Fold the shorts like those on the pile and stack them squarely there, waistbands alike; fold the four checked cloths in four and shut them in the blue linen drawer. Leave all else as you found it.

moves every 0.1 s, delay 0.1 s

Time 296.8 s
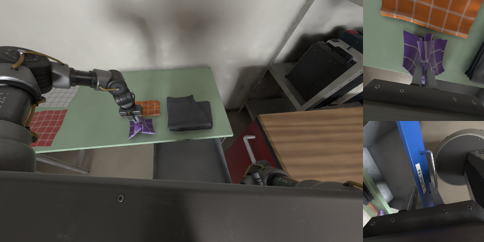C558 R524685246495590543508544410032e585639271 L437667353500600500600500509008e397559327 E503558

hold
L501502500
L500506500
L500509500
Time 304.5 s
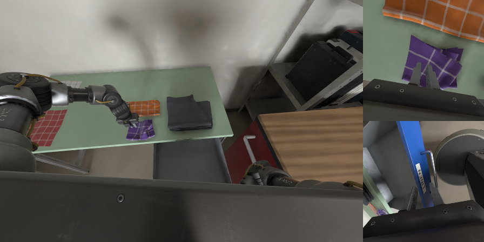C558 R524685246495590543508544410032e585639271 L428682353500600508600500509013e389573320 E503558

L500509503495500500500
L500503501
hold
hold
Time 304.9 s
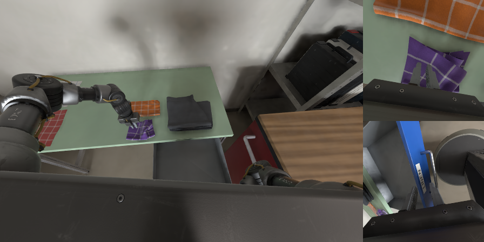C558 R524685246495590543508544410032e585639271 L428686354500600500600500509013e394576322 E503558

hold
hold
L500501500
L499501500
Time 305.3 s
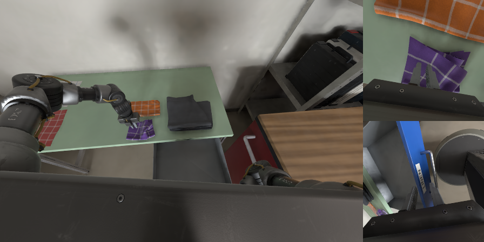C558 R524685246495590543508544410032e585639271 L428686354500600500600500509013e394576322 E503558

L499502500
L499501500
L499501500
L499501500
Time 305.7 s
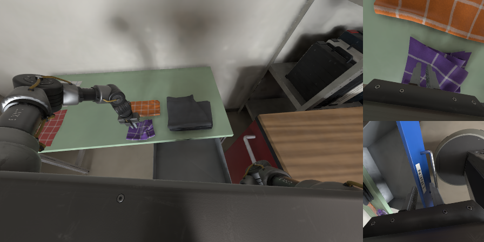C558 R524685246495590543508544410032e585639271 L427687354500600500600500509013e394576322 E503558

L499502500
hold
L500501500
L500501500
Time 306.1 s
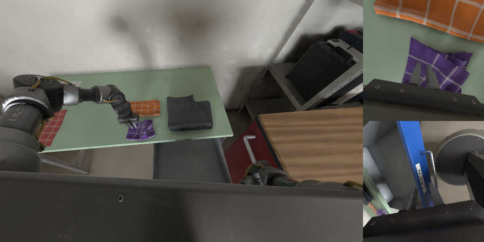C558 R524685246495590543508544410032e585639271 L427687354500600500600500509013e394577322 E503558

hold
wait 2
L499501499
L496501499
L492501499
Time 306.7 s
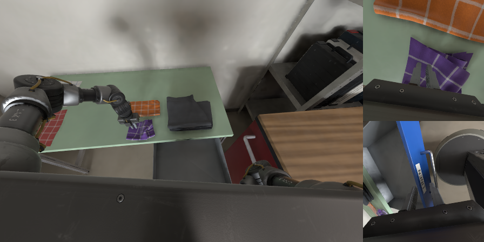C558 R524685246495590543508544410032e585639271 L427688354500600500600500509013e394577322 E503558

L490501499
L489502499
L488502499
L487501499
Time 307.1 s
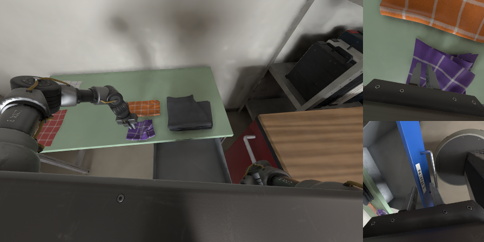C558 R524685246495590543508544410032e585639271 L423688354500600500600500509013e392577321 E503558

L486501498
L486501498
L485502498
L485502499
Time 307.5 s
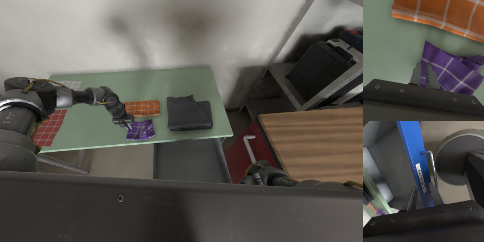C558 R524685246495590543508544410032e585639271 L418689353500600500600500509013e389577319 E503558

L484501499
L484501499
L484501498
L485501498
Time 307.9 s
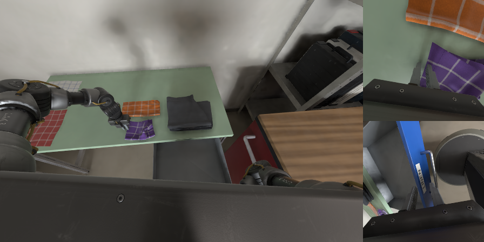C558 R524685246495590543508544410032e585639271 L412689353500600500600500509013e386577317 E503558

L485501498
L485501499
L486501499
L487501499
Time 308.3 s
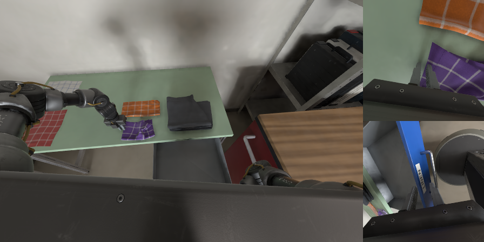C558 R524685246495590543508544410032e585639271 L406689352500600500600500509014e383576315 E503558

L488501499
L489501499
L490501499
L493502499
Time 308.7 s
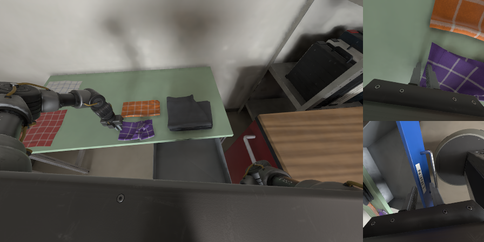C558 R524685246495590543508544410032e585639271 L401689352500600500600500509014e381576313 E503558

hold
hold
hold
L497501499
L494501499
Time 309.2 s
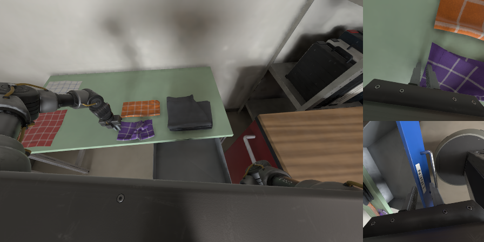C558 R524685246495590543508544410032e585639271 L400689352500600500600500509014e380576313 E503558

L491501499
L488501499
L487501499
L486501499
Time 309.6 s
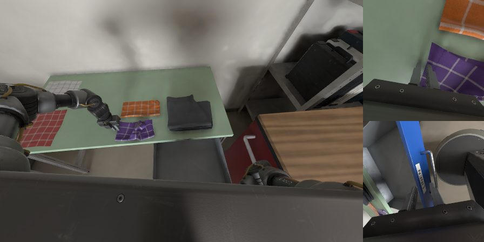C558 R524685246495590543508544410032e585639271 L397689351500600500600500509014e379575312 E503558

L485501499
L484501499
L484501498
L485501498
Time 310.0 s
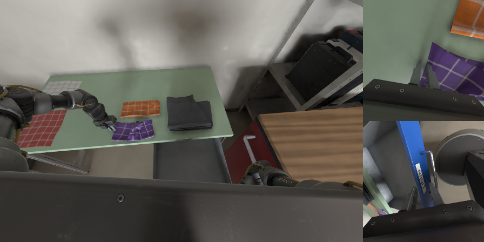C558 R524685246495590543508544410032e585639271 L390689351500600500600500509014e376575309 E503558

L485501499
L486501499
L487501499
L489501499
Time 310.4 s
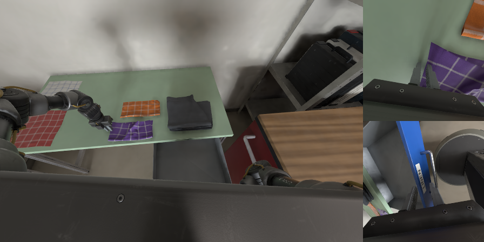C558 R524685246495590543508544410032e585639271 L385689350500600500600500509014e375575308 E503558

L492501499
hold
hold
hold
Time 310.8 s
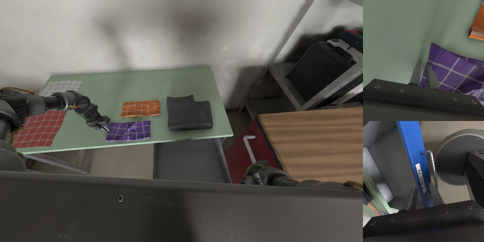C558 R524685246495590543508544410032e585639271 L382689350500600500600500509014e374575307 E503558

R503499508 L501491500501500501500
R505499516500499499500 L501481499502500501510
R508498524 L502474498503500500500
R510498527500500499500 L504474496504500500515
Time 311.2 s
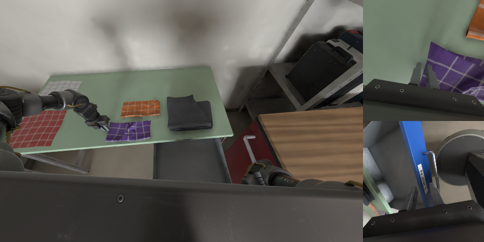C558 R525684250495590543509543410032e589637274 L382685349499600502600500509013e371571305 E503558

R512497529 L507476495506500501500
R513497531 L511480493508500501505
R515497534 L519483490509500501500
R515497536500500500506 L527485487510500501506
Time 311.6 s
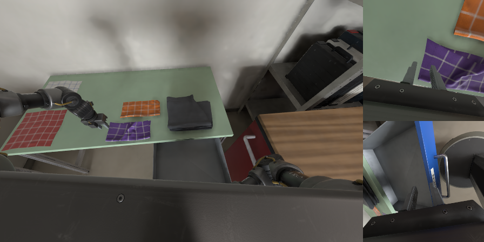C558 R530683262496590543508543410032e599631279 L385676347498599511600501509034e364566298 E503558

R516496537e529480514 L533486485510500501500
R517495538e530479511 L537489484510500500505
R518494539e531479506 L537492485511500500500
R517494538500499500506e532483496 L534496487511500501500
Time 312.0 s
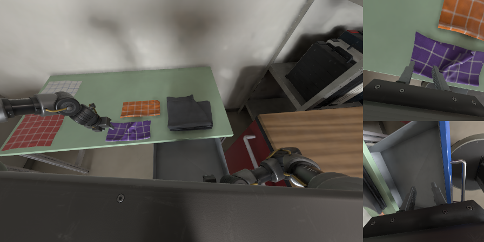C558 R535682274496590543509543410038e608626282 L396671342497597523600501509045e361565294 E503558

R516493536 L529498489510500501500
R515492535499498499500 L527499490509501500500
R514491534499497499500 L524500492508500500500e505508505
R513490532499497499500 L522502493508500501500
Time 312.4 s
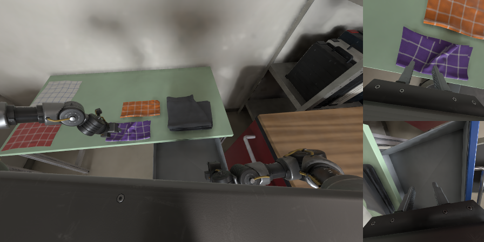C558 R542679289496591542510542410044e620621276 L409670338496593536600500509045e362568294 E503558

R512490530500498499500 L520503495508500501500
R512490528500498499506 L518504496507500500505
R511491525500498499500 L515504497506500500500
R509492521 L512504498505500500500
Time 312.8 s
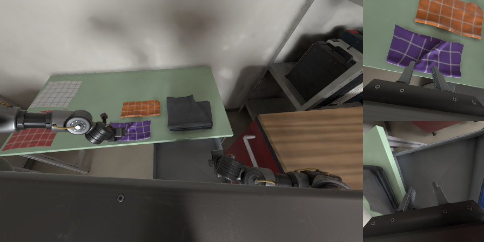C558 R547676301496591540514540410044e623627259 L417671336495589546600500509045e364572297 E503558

R506496513 L508503499
hold
L501500500
hold
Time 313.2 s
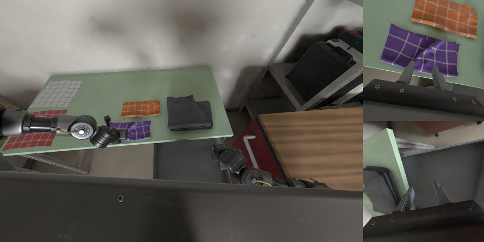C558 R550674306496592540515540410050e620631253 L420672335495587550600500509049e366575297 E503558

hold
hold
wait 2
R500500500
R499499503501499500500
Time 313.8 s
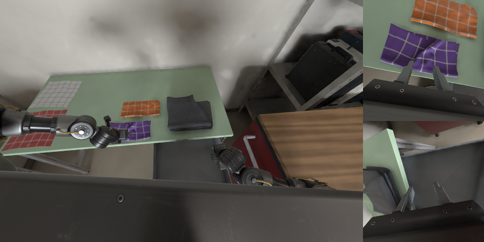C558 R549674306496591540515540410050e620630253 L420672335495587550600500509050e366575297 E503558

R496497509503498500500
R493495517507496500500
R489492526510494500500
R486489534513491500500
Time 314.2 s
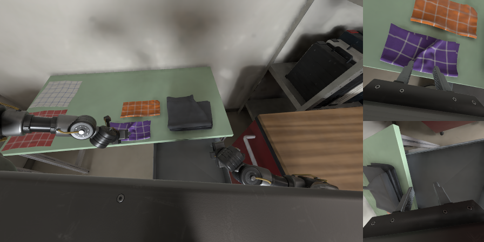C558 R547672312494588548520548414050e621629259 L420672335495587550600500509050e366575297 E503558

R481486539515488501500
R477484541516485502500e504484532
R473485540515483502500e504481534
R472486538513480502500e506475539
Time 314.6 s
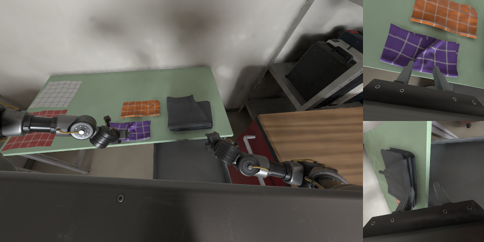C558 R540667326485578561531562428050e622624268 L420672335495587550600500509050e366575297 E503558

R475489533510479502500e507469541
R480494527506477501500e508463541
R489499522501477499500e508458541
R501505517495479496500e508455539
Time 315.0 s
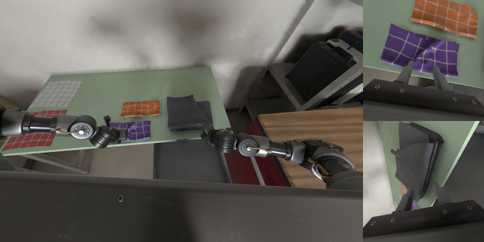C558 R531663339466569563548571448050e624613284 L420672335495587550600500509050e366576297 E503558

R515508513490482494500e507452537
R530508510486486491500e507449533
R545506509483491488500e506447529
R556502507481497486500e505448524
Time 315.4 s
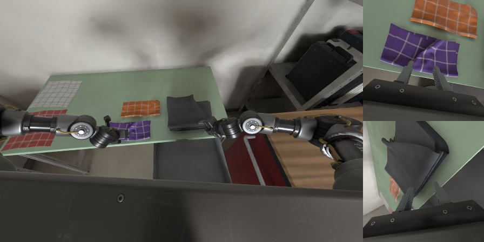C558 R540666345462582543567557452050e627590301 L420672335495587550600500509050e366575297 E503558

R563496505480501484500e504450520
R566490503481505484500e502454516
R564484502482509484500e502457513
R560481500484511486500e501461510
